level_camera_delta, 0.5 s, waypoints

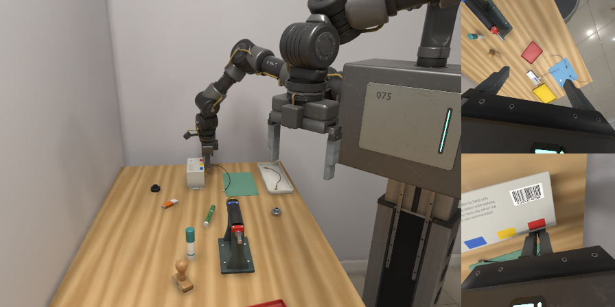R -99 582 1393, -2 98 19, -8 -19 98, 7. L 128 248 599, 0 100 0, 71 0 -71, 110. Base. Camera 635, 0 36 93, 100 0 0

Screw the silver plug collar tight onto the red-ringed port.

R499501503445500496512 L498501500500500500500 B500500500
